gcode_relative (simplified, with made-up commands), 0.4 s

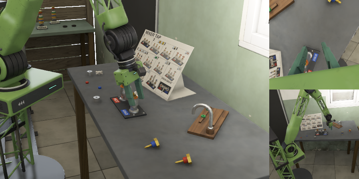R 720 -5 92, 24 6 -97, -17 -98 -11, 45. Base. Camera 1212 -977 616, -42 81 -40, 89 46 0

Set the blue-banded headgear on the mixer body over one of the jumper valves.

G91 G1 X20.9 Y-24.5 Z-9.6 A-0.6 B-3.9 C9.6 S45.3
